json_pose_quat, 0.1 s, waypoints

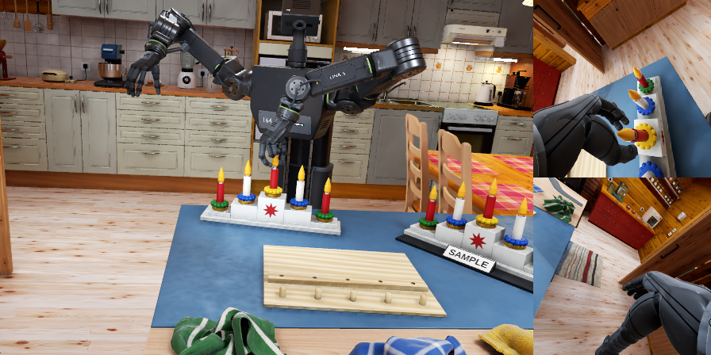R 494 -283 336, 0 0 -100, 100 0 0, 81, tips 13 -10 103, 18 89 104, 3 90 105, -11 90 102, -24 88 86. L 439 111 187, -23 15 -96, -77 58 28, 30, tips 12 -18 104, 20 -60 106, 5 -60 105, -9 -34 54, -19 -34 48. Base. Camera 1595 601 480, -88 -39 -26, -42 90 7
{"right": {"position": [0.494, -0.283, 0.336], "rotation": [0.001, -0.707, -0.707, 0.001], "gripper": 0.081, "thumb": [0.013, -0.010, 0.103], "index": [0.018, 0.089, 0.104], "middle": [0.003, 0.090, 0.105], "ring": [-0.011, 0.090, 0.102], "little": [-0.024, 0.088, 0.086]}, "left": {"position": [0.439, 0.111, 0.187], "rotation": [0.068, 0.442, -0.886, -0.121], "gripper": 0.030, "thumb": [0.012, -0.018, 0.104], "index": [0.020, -0.060, 0.106], "middle": [0.005, -0.060, 0.105], "ring": [-0.009, -0.034, 0.054], "little": [-0.019, -0.034, 0.048]}, "base": [0.000, 0.000, 0.000]}

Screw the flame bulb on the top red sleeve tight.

{"right": {"position": [0.493, -0.283, 0.336], "rotation": [0.000, -0.707, -0.707, 0.000]}, "left": {"position": [0.440, 0.112, 0.187], "rotation": [0.162, 0.839, -0.509, -0.099], "index": [0.020, -0.062, 0.105], "ring": [-0.009, -0.034, 0.055], "little": [-0.018, -0.033, 0.049]}}
